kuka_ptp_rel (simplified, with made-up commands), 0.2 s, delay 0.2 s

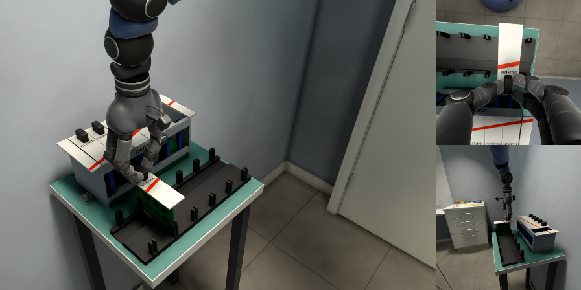R joints 114 12 -115 101 -65 19 91, 734 69 144, 1 3 -100, 6 100 3, 12, tips 0 -18 178, 15 16 179, -15 16 179. Torso joints 647. Camera 275 429 652, 46 -63 -62, -79 -62 4

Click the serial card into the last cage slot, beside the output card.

PTP_REL {A1 0.37, A2 0.10, A3 0.28, A4 0.05, A5 -0.31, A6 0.38, A7 -0.03}
GRIP(0.0)
SET_thumb({thumb_x 0.0, thumb_y 6.4, thumb_z -4.5})
SET_index({index_x 0.0, index_y -4.9, index_z -2.6})
SET_middle({middle_x 0.0, middle_y -4.1, middle_z -2.4})
